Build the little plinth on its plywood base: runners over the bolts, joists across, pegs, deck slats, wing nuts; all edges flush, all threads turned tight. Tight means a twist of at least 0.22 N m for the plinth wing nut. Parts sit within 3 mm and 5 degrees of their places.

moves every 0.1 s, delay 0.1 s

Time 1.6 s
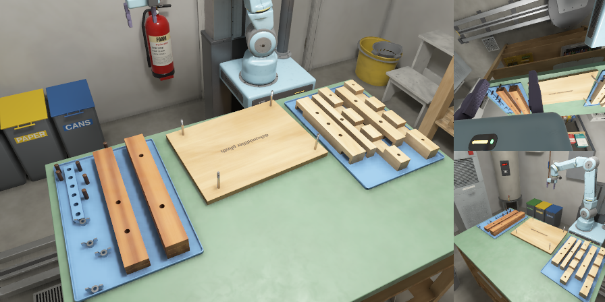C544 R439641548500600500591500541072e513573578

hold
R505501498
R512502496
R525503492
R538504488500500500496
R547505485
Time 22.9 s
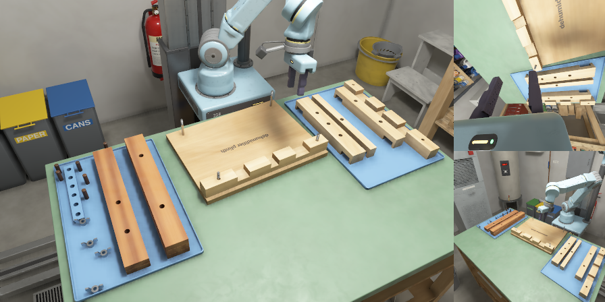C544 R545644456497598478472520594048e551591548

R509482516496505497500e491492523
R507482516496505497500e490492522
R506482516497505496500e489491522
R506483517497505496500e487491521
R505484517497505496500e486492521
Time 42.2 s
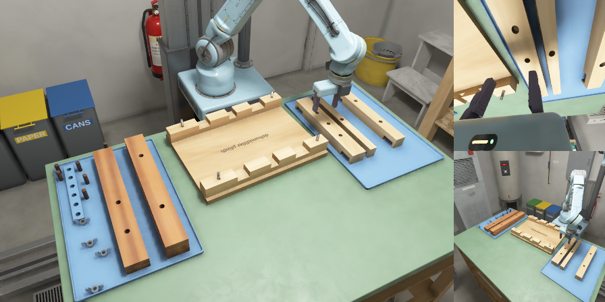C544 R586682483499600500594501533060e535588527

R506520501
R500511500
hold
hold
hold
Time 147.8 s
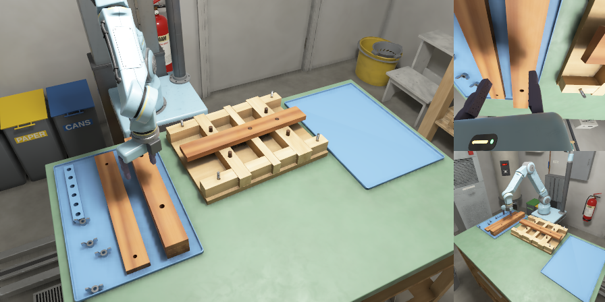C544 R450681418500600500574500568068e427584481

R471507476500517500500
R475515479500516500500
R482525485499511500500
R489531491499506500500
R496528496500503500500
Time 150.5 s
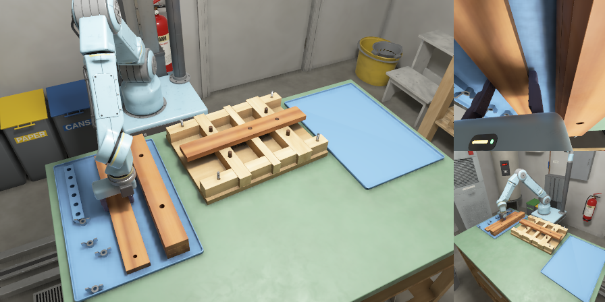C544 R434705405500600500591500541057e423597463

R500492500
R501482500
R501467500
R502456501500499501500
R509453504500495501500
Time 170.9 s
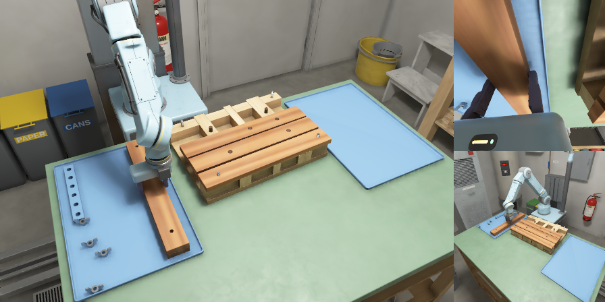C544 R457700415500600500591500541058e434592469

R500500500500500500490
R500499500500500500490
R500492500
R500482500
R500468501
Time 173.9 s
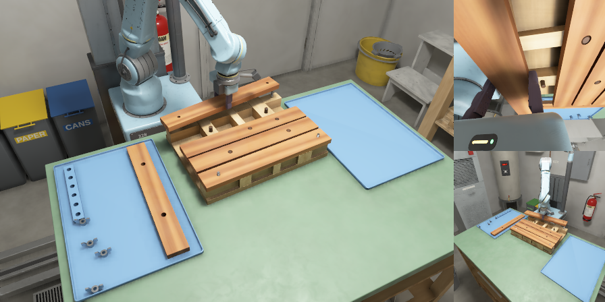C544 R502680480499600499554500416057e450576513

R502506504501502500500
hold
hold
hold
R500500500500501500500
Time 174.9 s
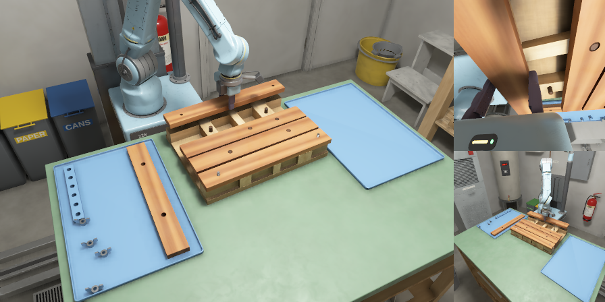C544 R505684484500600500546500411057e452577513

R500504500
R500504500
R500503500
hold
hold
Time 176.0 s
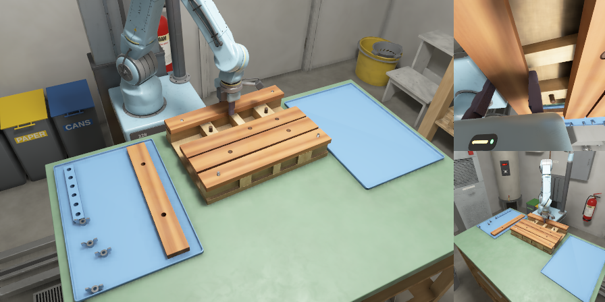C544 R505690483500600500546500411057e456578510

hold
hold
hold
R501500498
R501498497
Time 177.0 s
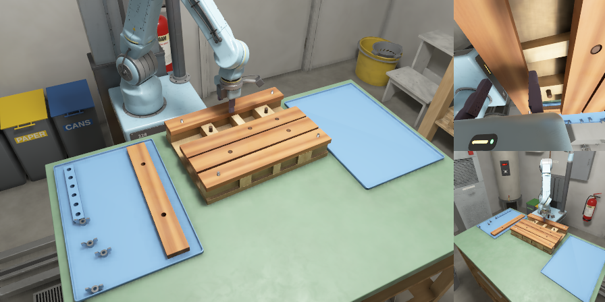C544 R504685482500600500548500412067e453577512

R483496475500484500500
R481500471500482500500
R480500471500481500500
R480500471500481500500
R480500471500481500500
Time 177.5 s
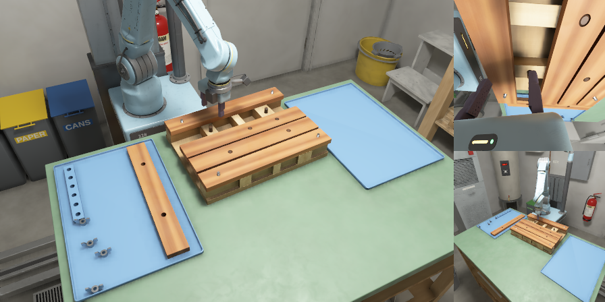C544 R495681469500600500571500430067e447576508

R479500470500481500500
R480500471499482501500
R480501471499482501500e491503484
R480501471500481500500e490504483
R479500471500481500500
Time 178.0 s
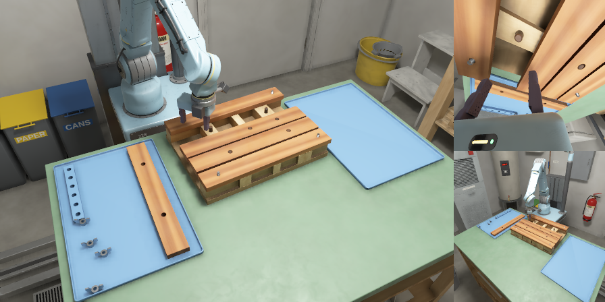C544 R485681454500600500590500456067e443577501

R480499471500482500500
R480500471500482500500
R480500471500481500500
R480500471500481500500
R480500471500482500500
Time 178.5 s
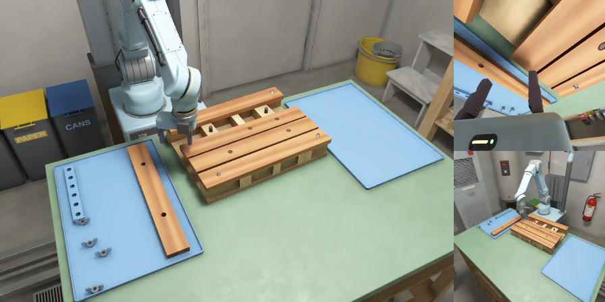C544 R472681436500600500600500495067e439580492

R480500470499481500500
R480501471499481500500
R481507473500482500500
R482515474500484500500
R487525482500489500500
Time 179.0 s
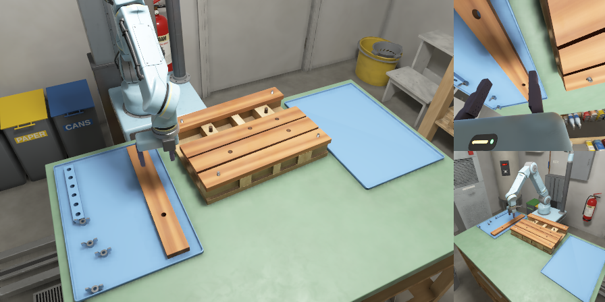C544 R461682421500600500595500530067e434584482

R493531490499494500500
R498528496
R500520499
R500511500500500501500
hold
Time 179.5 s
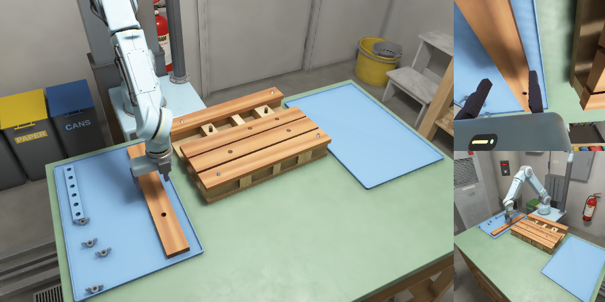C544 R458695415500600500591500540067e433591472

R500500501500500500500
hold
R500501500
R500508499
R499514499
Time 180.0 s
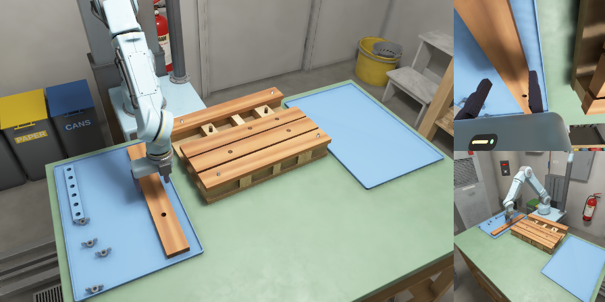C544 R458696415500600500591500541067e433591471

R498516499
R497512499
R498507500
R499502500
hold
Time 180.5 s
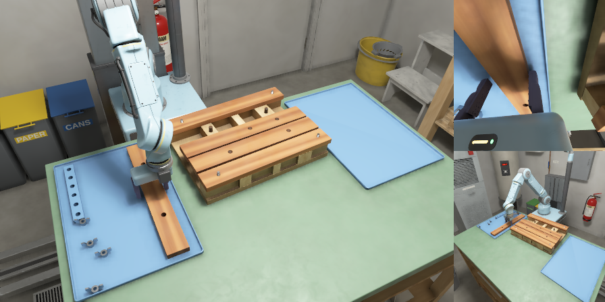C544 R457703415500600500591500541067e434594468

R500500500500500500460
R500500500500500500460
R500500500500500500460
R500500500500500500460
R500500500500500500490
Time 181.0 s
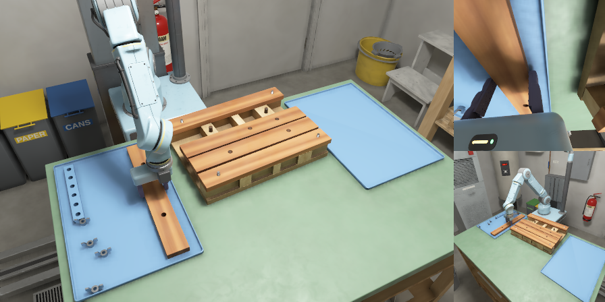C544 R457703415500600500591500541058e434594468

R500500500500500500490
R500498500500500500490
R500491500
R500481500
R501467500
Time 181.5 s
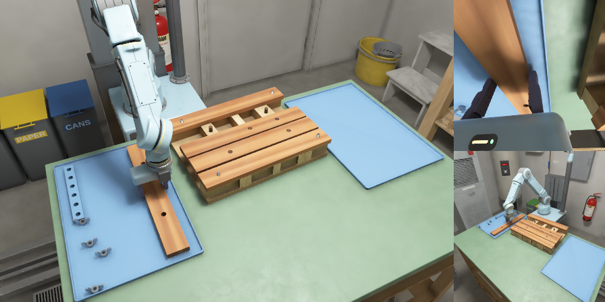C544 R457703415500600500591500541057e433593468

R502456502500501500500
R507454507500506500500
R514461514500511500500
R520477519500514500500
R522491522500517500500
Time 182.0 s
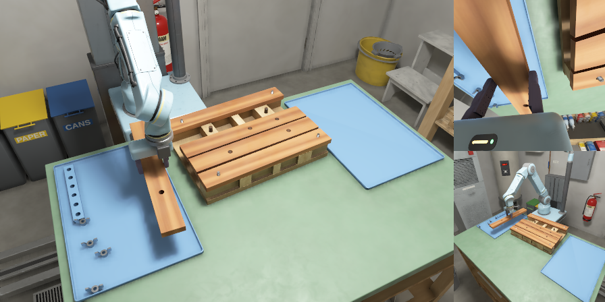C544 R460681418500600500595500532057e433585481

R524499524500518500500
R524500524500518500500
R523500523500518500500
R524499523500518500500
R524499524500518500500
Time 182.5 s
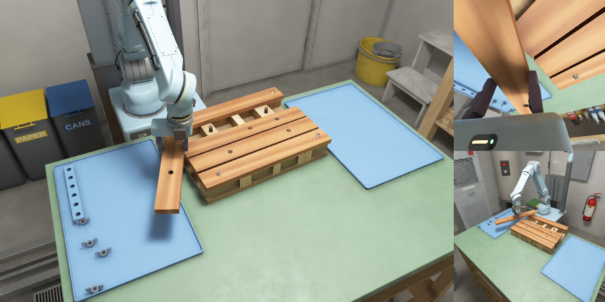C544 R473679431500600500600500498057e439581490

R524500523500518500500
R523500523501518500500
R523499524501518500500
R523499524500517500500
R524500524500518500500
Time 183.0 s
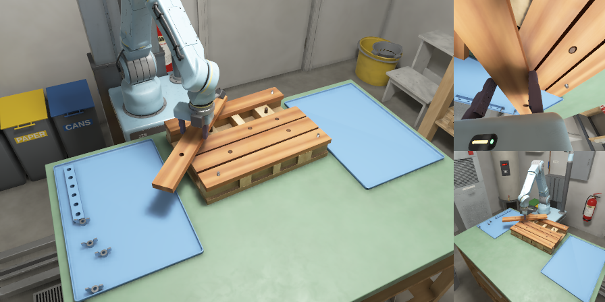C544 R486678444500600500593500463057e445580496

R523500523500518500500
R524499523500518500500
R524499523500518500500
R524500523500518500500
R524500524501518500500
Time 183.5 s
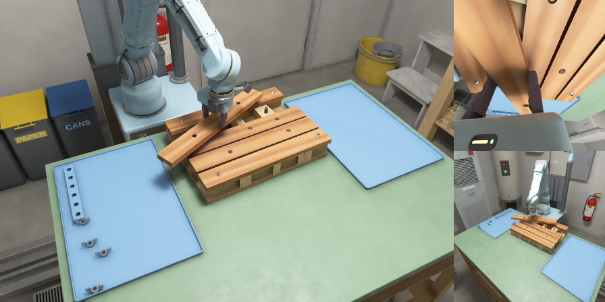C544 R499679456500600499575500434057e451579502

R524499524501518500500
R521500521500516500500e508501505
R516503517500513500500
R510509511500508500500
R505513505
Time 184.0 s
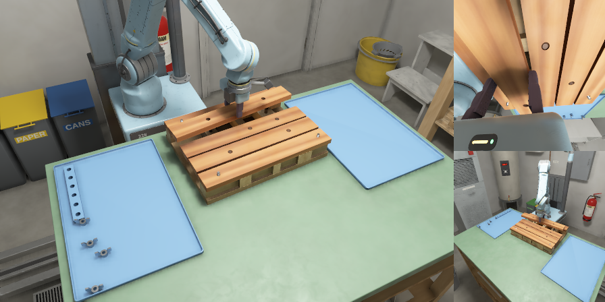C544 R511679468500600500550500413057e457580506

R501509501
R500503500
hold
hold
R500501500501502500500
R500502500501503499500
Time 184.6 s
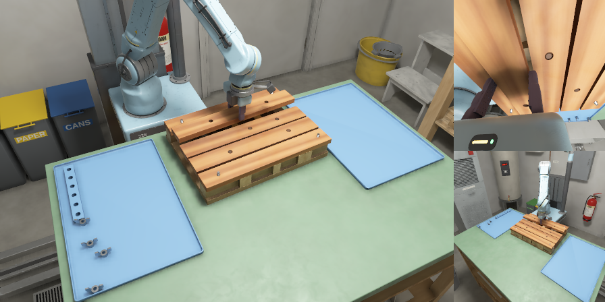C544 R512683469500600499548500412057e459581505

R500502500
R500502500500500500500
R500503500
R500504500
R500504501
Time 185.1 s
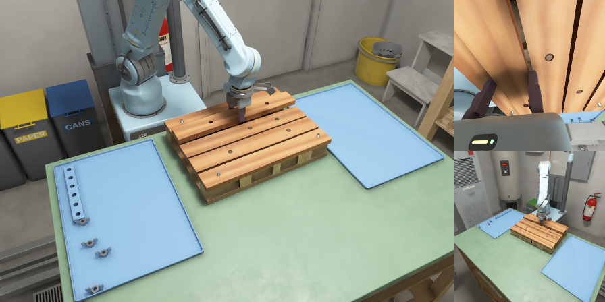C544 R512684469500600500546500411057e460581504

R500504501
hold
hold
R500500500
hold
hold
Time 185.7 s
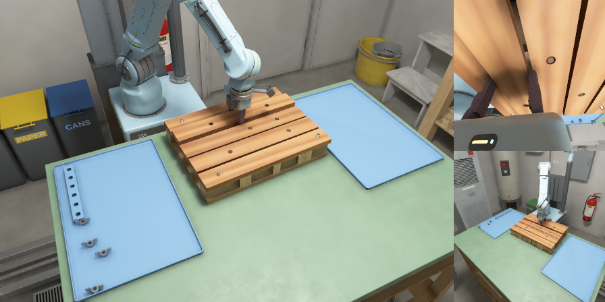C544 R512687470500600500546500411057e461582504

hold
R499502499
R499505499500500500510
hold
hold
hold
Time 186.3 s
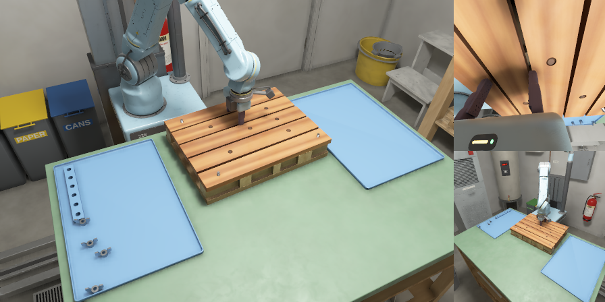C544 R512688469500600500546500411067e461582503

hold
R501500499
R501499497
R501492498
R500485499
R497484497
R493486492500500500496
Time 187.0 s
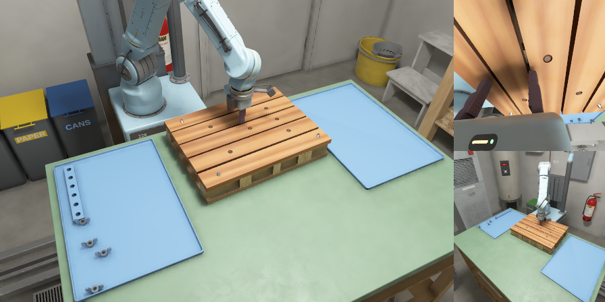C544 R512684469500600500546500411067e460581504

R484492483
R475497473500501500495
R468500466
R465500463500501500497
R464500463
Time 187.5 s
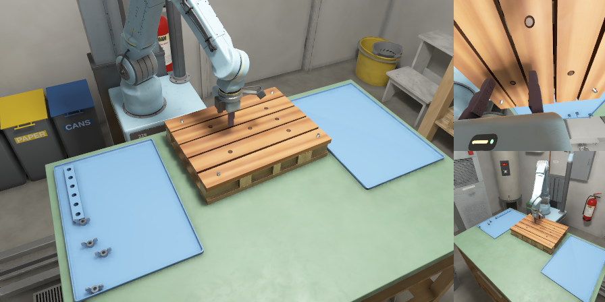C544 R502681457500600500545500411061e454580502

R463500461499500500496
R464500462499501500500
R464500462
R464500462500501501497
R464501462500501501494
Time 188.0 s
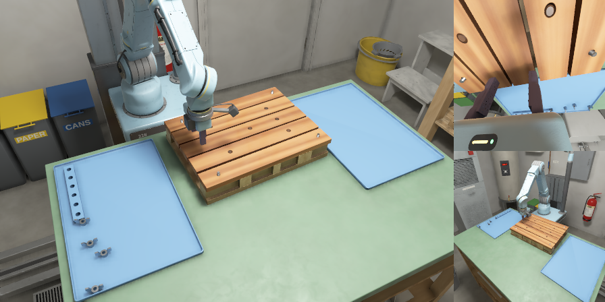C544 R482681437501600500544499410054e448581494

R465500462
R465500462500500500497
R464500462500501500500
R464501463500501500497
R464500462e485512475
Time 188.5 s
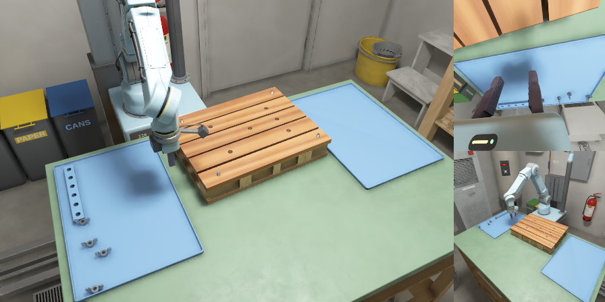C544 R462681416500600500543500410045e442586482

R464500462499501500497e484513475
R464500462
R464500462500501500497
R465500462
R464500462500500500497
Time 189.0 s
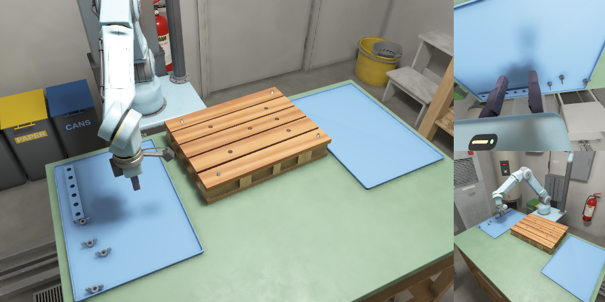C544 R442681395500600500542500409036e434593468

R464500462499501500500
R464502462499501500497
R468508466
R471516469
R480525479500501500500
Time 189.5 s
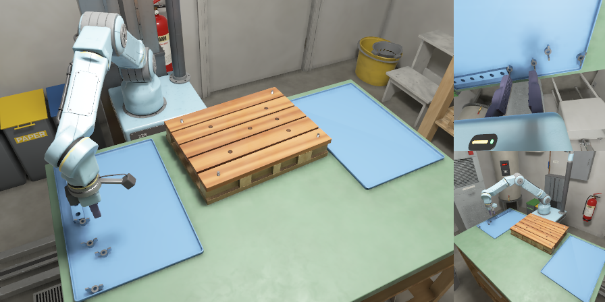C544 R424681376500600500541500409030e426607453

R489530488
R496527495
R499519499
R500510501
hold
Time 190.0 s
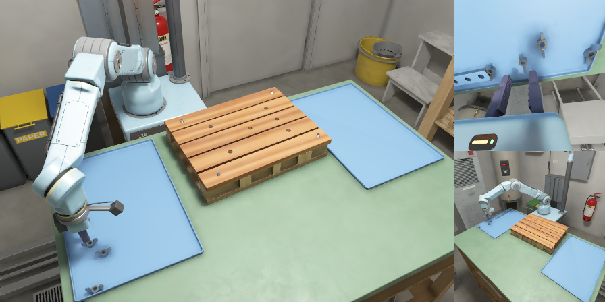C544 R416694368500600500540500409030e423618445

hold
hold
R500506499
R500513499
R500518500
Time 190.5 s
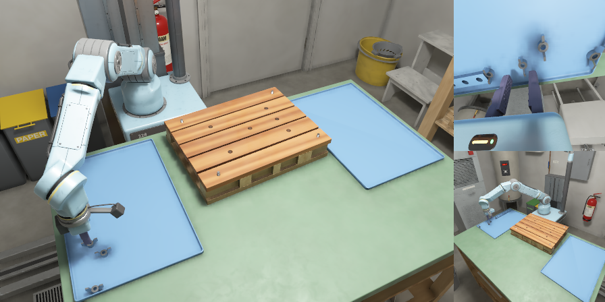C544 R416698368500600500540500408030e423618445

R500519500
R500516502
R499511503500500501484
R499505503
hold
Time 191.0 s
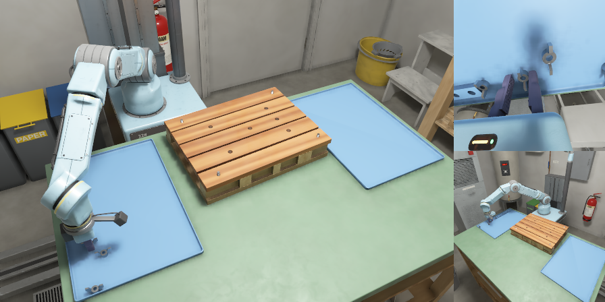C544 R416706369499600500540500409021e423621443

hold
R500500500500500500495
hold
R500498500
R500492500
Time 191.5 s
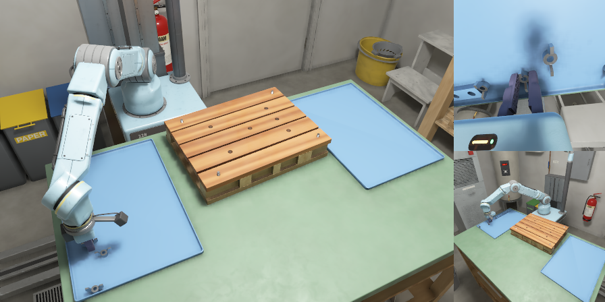C544 R416706369499600500540500409016e423621443

R500483500
R500468500500499500500
R502456501500498500500
R510453506500491500500e500478515
R521460512500482500500
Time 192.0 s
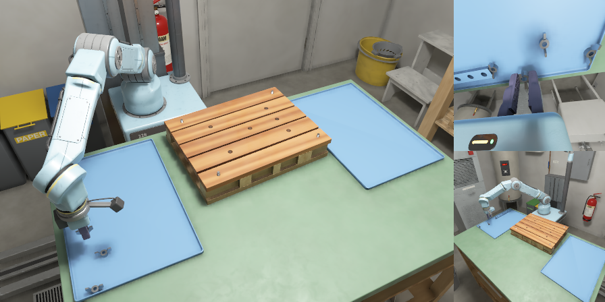C544 R416693369499600500542500409016e423616447

R532475518500473500500
R540490522500467500500
R542498523501465500500
R542499524501465500500
R542500524500465500500
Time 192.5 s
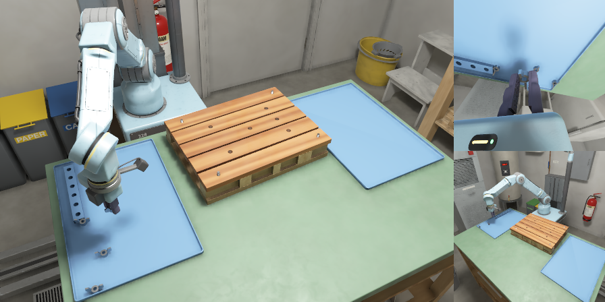C544 R436681380500600500585500447016e428604456

R541500523500465500500
R541500523500465500500
R542500524500464500500
R541500523500466500500
R541500522501466500500
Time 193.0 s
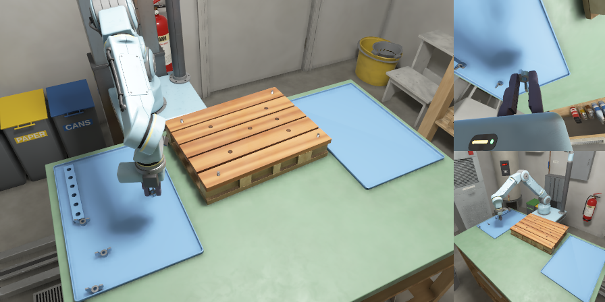C544 R457681392500600500600500506016e433597463

R542500524501465500500
R542500524500465500500
R542499524500464500500e508499504
R541500523500465500500
R541500523500465499500
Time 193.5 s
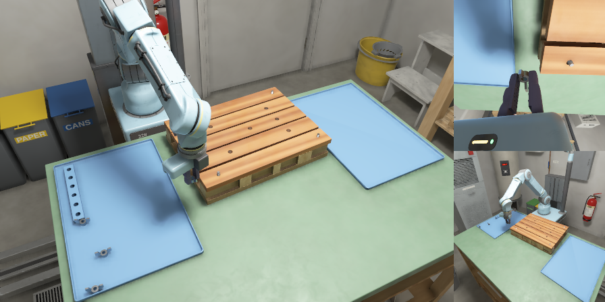C544 R480681405499600500575500567016e439596466

R542500523500465499500
R542500523500465500500
R542500523500465500500
R541500523500465500500
R541500523500465500500
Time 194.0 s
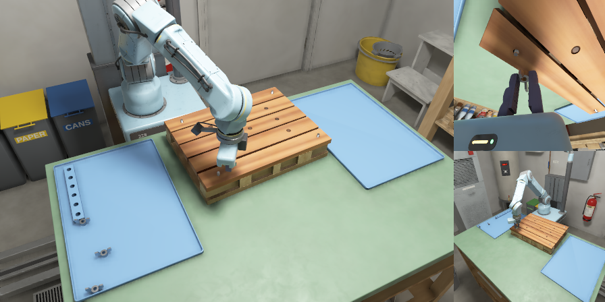C544 R505681418500600500510500600016e447598467

R542500524500465500500
R542500523500465500500
R541500523500465500500
R542500524500465499500
R541500524500465499500
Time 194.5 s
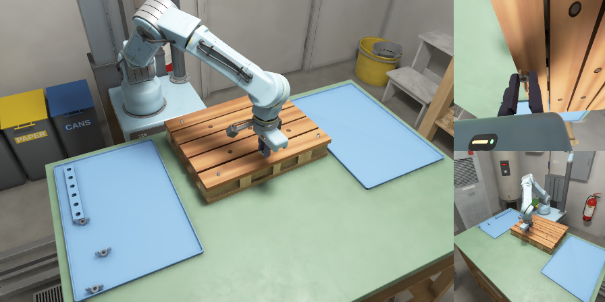C544 R528681431500600500445500584016e458603466

R541500523500465500500
R541501522500466500500
R542500523500465500500
R542500524500464500500
R542500524500465500500
